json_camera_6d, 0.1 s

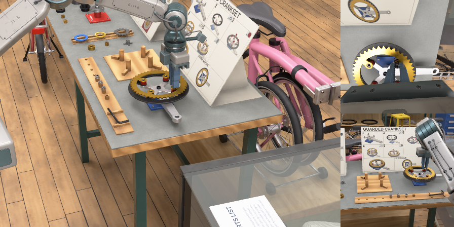R 13 -98 1801, -1 84 54, 42 49 -76, 11. Base. Camera 985, 1 -84 -54
{"arm": {"position": [0.013, -0.098, 1.801], "rotation": [0.906, -0.220, 0.362, 0.423, 0.492, -0.761], "gripper": 0.011}, "base": [0.000, 0.000, 0.000]}

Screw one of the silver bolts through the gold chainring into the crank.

{"arm": {"position": [0.013, -0.099, 1.800], "rotation": [0.905, -0.222, 0.364, 0.426, 0.491, -0.760], "gripper": 0.000}, "base": [0.000, 0.000, 0.000]}
